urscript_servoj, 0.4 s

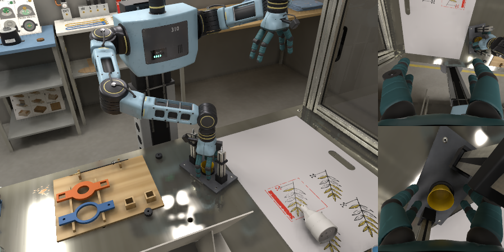R joints 72 18 -92 77 -106 78 109, 498 -48 35, 0 1 -100, -66 75 0, 82, tips 19 -49 131, 19 49 131, -19 48 131, -19 -48 131. L joints 110 42 -79 86 -76 115 -42, 481 216 406, 0 0 -100, 0 -100 0, 112, tips 19 66 131, 19 -66 131, -19 -66 131, -19 66 131. Torso joints 721. Base. Camera 1202 -488 794, -73 38 -57, 49 87 -4
servoj([1.2497, 0.3165, -1.6062, 1.3411, -1.8420, 1.3638, 1.9103]) # right
rq_move(69) # right
set_thumb([0.019, -0.049, 0.131]) # right
set_index([0.019, 0.049, 0.131]) # right
set_middle([-0.019, 0.048, 0.131]) # right
set_ring([-0.019, -0.048, 0.131]) # right
servoj([1.9277, 0.7356, -1.3791, 1.4939, -1.3181, 2.0117, -0.7295]) # left
rq_move(0) # left
set_thumb([0.019, 0.066, 0.131]) # left
set_index([0.019, -0.066, 0.131]) # left
set_middle([-0.019, -0.066, 0.131]) # left
set_ring([-0.019, 0.066, 0.131]) # left
set_torso([0.721])
set_base([0.000, 0.000, 0.0000])

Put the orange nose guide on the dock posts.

servoj([1.3143, 0.3452, -1.5679, 1.4152, -1.7974, 1.4436, 1.9275]) # right
rq_move(67) # right
set_thumb([0.019, -0.050, 0.131]) # right
set_index([0.019, 0.049, 0.130]) # right
set_middle([-0.019, 0.049, 0.130]) # right
set_ring([-0.019, -0.049, 0.131]) # right
servoj([1.9277, 0.7361, -1.3789, 1.4949, -1.3178, 2.0117, -0.7289]) # left
set_base([0.000, 0.000, -0.0002])
